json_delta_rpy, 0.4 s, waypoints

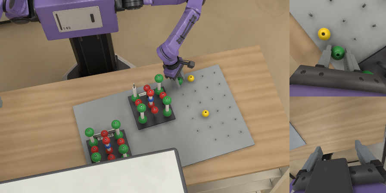R 528 -363 1089, 0 0 -100, 0 -100 0, 94. L 387 408 832, 16 23 -96, 82 -58 0, 36. Base. Camera 1349 203 2542, -47 2 -88, 12 99 -4

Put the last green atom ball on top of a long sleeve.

{"right": {"position": {"x": -0.1, "y": -0.1, "z": 0.1}}, "left": {"position": {"x": 3.6, "y": -12.6, "z": 130.5}, "rotation": {"roll": -0.1, "pitch": -0.3, "yaw": -2.8}, "grip": 0.29}, "base": {"forward": 0.1, "left": -0.1, "turn_left": 0.0}}
